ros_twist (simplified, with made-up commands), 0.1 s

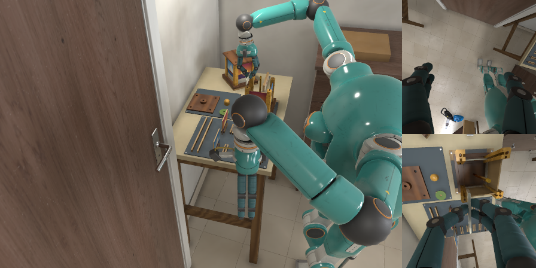R 359 -474 216, -11 9 -99, -96 24 12, 0, tips 0 -8 145, 12 8 146, -12 8 147. L 398 351 417, 0 -1 -100, 0 -100 1, 126, tips 0 75 145, 12 -74 147, -12 -74 147. Base. Camera 430 937 1111, 9 -74 -66, -100 -7 -5

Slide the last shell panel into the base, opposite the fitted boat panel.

right_twist: {linear: {x: -0.027, y: -0.136, z: -0.064}, angular: {x: 0.00, y: 0.00, z: 0.00}}
right_gripper: {position: 0.000}
right_thumb: {thumb_x: 0.000, thumb_y: 0.000, thumb_z: 0.000}
right_index: {index_x: 0.000, index_y: 0.000, index_z: 0.000}
right_middle: {middle_x: 0.000, middle_y: 0.000, middle_z: 0.000}
left_twist: {linear: {x: 0.000, y: 0.000, z: 0.000}, angular: {x: 0.00, y: 0.00, z: 0.00}}
left_gripper: {position: 0.126}
left_thumb: {thumb_x: 0.000, thumb_y: 0.000, thumb_z: 0.000}
left_index: {index_x: 0.000, index_y: 0.000, index_z: 0.000}
left_middle: {middle_x: 0.000, middle_y: 0.000, middle_z: 0.000}
cmd_vel: {linear: {x: 0.000, y: 0.000}, angular: {z: 0.00}}
